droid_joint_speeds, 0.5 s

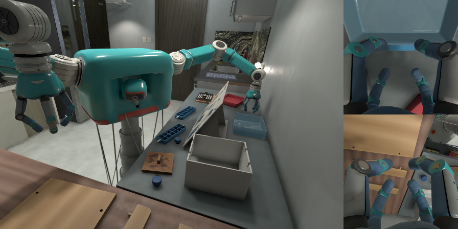R joints 85 95 -59 122 -66 99 140, 343 -361 299, 0 0 -100, 0 100 0, 35, tips 0 -24 123, 24 0 123, 0 24 123, -24 0 123. L joints 59 102 -87 81 -68 65 -117, 340 669 91, -1 -1 -100, -23 -97 1, 54, tips 0 34 123, 33 0 123, 0 -33 123, -33 0 123. Torso joints 450. Base. Camera 799 -376 504, -69 59 -42, 63 77 4

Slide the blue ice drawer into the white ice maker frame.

[0.00, 0.00, 0.00, 0.00, 0.00, 0.00, 0.00, 0.73, 0.000, 0.000, 0.000, 0.000, 0.000, 0.000, 0.000, 0.000, 0.000, 0.000, 0.000, 0.000, -0.11, -0.09, -0.04, -0.03, -0.01, -0.17, -0.01, 0.57, 0.000, 0.000, 0.000, 0.000, 0.000, 0.000, 0.000, 0.000, 0.000, 0.000, 0.000, 0.000, 0.000, 0.000, 0.000, 0.000]
